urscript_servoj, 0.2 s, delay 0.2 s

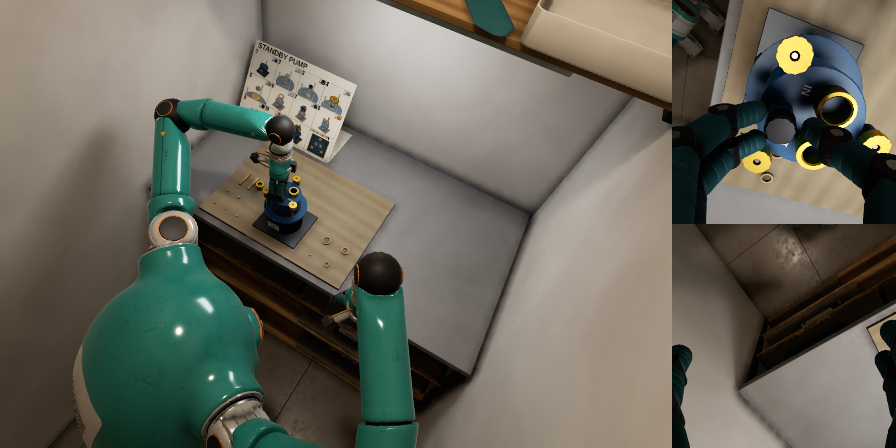R joints -5 140 76 104 -39 104 154, 325 -180 358, 0 0 -100, 0 100 0, 126, tips 0 -75 146, 12 74 147, -12 74 147. L joints 109 99 -62 121 -67 99 97, 397 317 199, 0 0 -100, 69 72 0, 24, tips 0 21 146, 12 -20 146, -12 -20 146. Torso joints 401. Base. Camera 72 -377 1145, 36 45 -82, 87 -49 11
servoj([-0.0909, 2.4484, 1.3263, 1.8182, -0.6746, 1.8071, 2.6862]) # right
rq_move(0) # right
set_thumb([0.000, -0.075, 0.146]) # right
set_index([0.012, 0.074, 0.147]) # right
set_middle([-0.012, 0.074, 0.147]) # right
servoj([1.9075, 1.7343, -1.0795, 2.1078, -1.1675, 1.7221, 1.6848]) # left
rq_move(206) # left
set_thumb([0.000, 0.021, 0.146]) # left
set_index([0.012, -0.020, 0.146]) # left
set_middle([-0.012, -0.020, 0.146]) # left
set_torso([0.401])
set_base([0.000, 0.000, 0.0000])

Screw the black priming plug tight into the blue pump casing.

servoj([1.9062, 1.7349, -1.0764, 2.1099, -1.1631, 1.7269, 2.6633]) # left
rq_move(207) # left
set_base([0.000, 0.000, -0.0001])
